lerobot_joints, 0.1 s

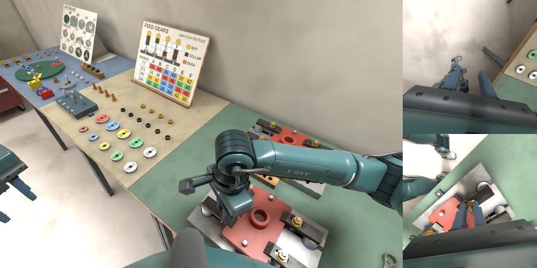R joints 58 29 -76 122 -115 102 154, 324 -70 949, -1 0 -100, 93 38 -1, 16. L joints 78 88 -80 129 -91 88 -80, 318 356 1032, 0 0 -100, 86 -52 1, 41. Torso joints 475. Base. Camera 111 -4 1407, 72 -4 -69, -5 -100 0
{"right_j1.pos": 57.6, "right_j2.pos": 29.3, "right_j3.pos": -75.9, "right_j4.pos": 121.8, "right_j5.pos": -115.1, "right_j6.pos": 102.0, "right_j7.pos": 154.2, "right_grip.pos": 15, "left_j1.pos": 78.1, "left_j2.pos": 88.3, "left_j3.pos": -79.9, "left_j4.pos": 129.5, "left_j5.pos": -91.5, "left_j6.pos": 88.5, "left_j7.pos": -79.9, "left_grip.pos": 37, "t1.pos": 474.6, "forward.pos": 0.0, "left.pos": 0.0, "turn_left.pos": 0.0}

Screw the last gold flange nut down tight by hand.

{"right_j1.pos": 57.8, "right_j2.pos": 29.6, "right_j3.pos": -76.3, "right_j4.pos": 122.1, "right_j5.pos": -115.3, "right_j6.pos": 101.6, "right_j7.pos": 151.9, "right_grip.pos": 6, "left_j1.pos": 78.1, "left_j2.pos": 88.3, "left_j3.pos": -79.9, "left_j4.pos": 129.5, "left_j5.pos": -91.5, "left_j6.pos": 88.5, "left_j7.pos": -79.9, "left_grip.pos": 37, "t1.pos": 474.5, "forward.pos": 0.1, "left.pos": 0.0, "turn_left.pos": 0.0}
